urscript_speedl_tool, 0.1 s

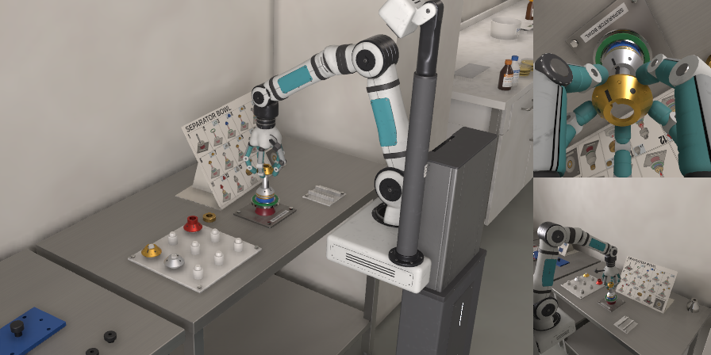R 4 979 2060, 0 100 0, -83 0 56, 53, tips 0 -34 146, 33 -11 146, 21 28 146, -20 28 146, -33 -11 146. Base. Camera 2007, 0 44 90, 100 -1 0

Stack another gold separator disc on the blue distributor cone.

speedl(in_tool([0.001, 0.002, 0.090, 0.00, 0.00, 0.00]), a=5)
rq_move(192)
set_thumb([0.000, 0.000, 0.000])
set_index([0.000, 0.000, 0.000])
set_middle([0.000, 0.000, 0.000])
set_ring([0.000, 0.000, 0.000])
set_little([0.000, 0.000, 0.000])
set_base([0.000, 0.000, 0.00])
